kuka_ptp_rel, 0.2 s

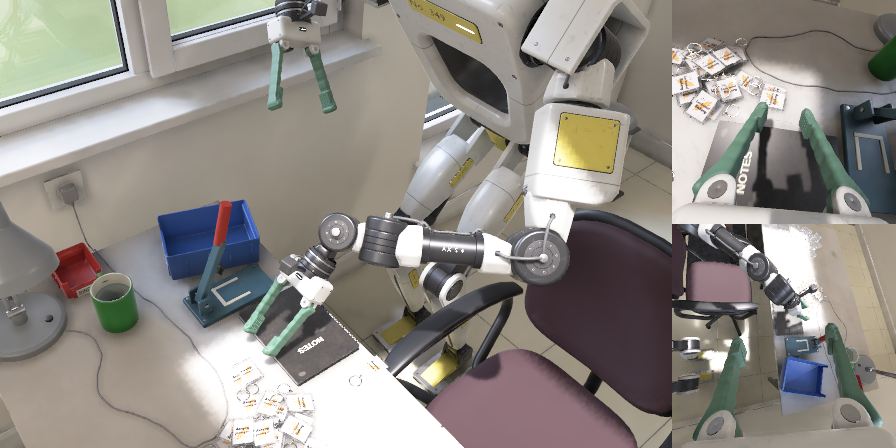R joints 116 29 -55 129 -82 -7 -91, 499 -13 374, 30 61 -73, 92 1 38, 124. L joints 65 26 -51 93 -12 -65 -114, 737 184 48, 73 0 -68, 0 -100 0, 51. Torso joints 396. Camera 1146 889 1044, -48 -58 -66, -79 61 3

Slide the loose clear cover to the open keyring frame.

R: PTP_REL {A1 -0.01, A2 -0.02, A3 -0.02, A4 -0.05, A5 0.01, A6 -0.01, A7 -0.03}
L: PTP_REL {A1 -1.13, A2 -4.81, A3 9.42, A4 -3.48, A5 -11.75, A6 -2.63, A7 0.77}
L: GRIP(47.1)
